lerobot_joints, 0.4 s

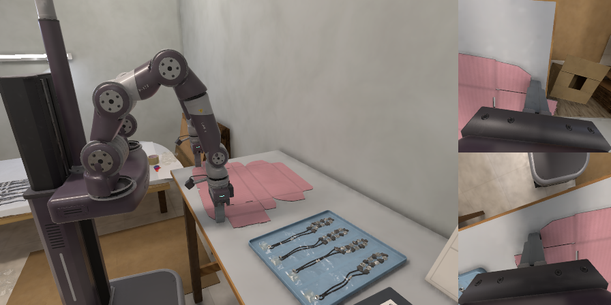R joints 5 19 33 112 -2 16 -3, 373 -225 12, 0 0 -100, 0 100 0, 0. L joints 14 18 36 107 1 18 -15, 374 259 12, 0 0 -100, 0 100 0, 0. Torso joints 604. Base. Camera 230 -939 503, 23 91 -34, 97 -26 -3
{"right_j1.pos": 5.2, "right_j2.pos": 18.8, "right_j3.pos": 32.9, "right_j4.pos": 111.9, "right_j5.pos": -1.9, "right_j6.pos": 16.2, "right_j7.pos": -3.1, "right_grip.pos": 0, "left_j1.pos": 14.2, "left_j2.pos": 18.2, "left_j3.pos": 36.4, "left_j4.pos": 107.1, "left_j5.pos": 1.1, "left_j6.pos": 18.1, "left_j7.pos": -15.1, "left_grip.pos": 0, "t1.pos": 603.7, "forward.pos": 0.0, "left.pos": 0.0, "turn_left.pos": 0.0}

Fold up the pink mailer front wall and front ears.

{"right_j1.pos": 4.1, "right_j2.pos": 19.0, "right_j3.pos": 32.8, "right_j4.pos": 111.9, "right_j5.pos": -1.4, "right_j6.pos": 16.2, "right_j7.pos": -2.5, "right_grip.pos": 0, "left_j1.pos": 12.7, "left_j2.pos": 18.0, "left_j3.pos": 36.5, "left_j4.pos": 107.5, "left_j5.pos": 1.3, "left_j6.pos": 17.9, "left_j7.pos": -13.8, "left_grip.pos": 0, "t1.pos": 603.5, "forward.pos": 0.0, "left.pos": 0.1, "turn_left.pos": 0.0}
